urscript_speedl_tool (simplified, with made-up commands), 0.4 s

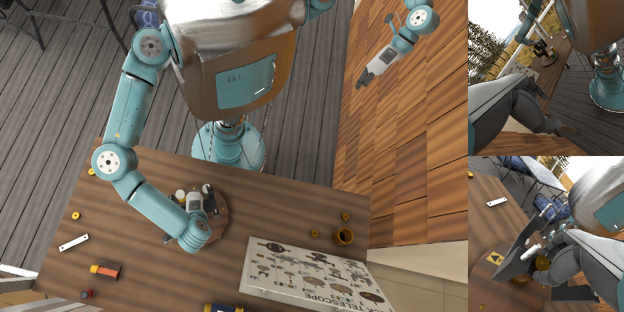R -105 978 169, 0 100 0, -6 0 100, 34, tips 15 22 124, 24 72 125, 6 70 125. L 456 815 569, 0 100 0, 72 0 70, 33, tips 15 -14 124, 15 -80 125, 6 -44 74. Base. Camera 1122, 2 94 34, 100 -2 0

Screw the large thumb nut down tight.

right: speedl(in_tool([0.000, 0.001, 0.002, 0.01, 0.01, 1.99]), a=5)
right: rq_move(212)
right: set_thumb([0.003, 0.036, -0.010])
right: set_index([-0.002, -0.023, -0.004])
right: set_middle([0.000, -0.017, -0.006])
left: speedl(in_tool([0.000, 0.000, 0.000, 0.00, 0.00, 0.00]), a=5)
left: rq_move(166)
left: set_thumb([0.000, 0.000, 0.000])
left: set_index([0.000, 0.000, 0.000])
left: set_middle([0.000, 0.000, 0.000])
set_base([0.000, 0.000, 0.000])
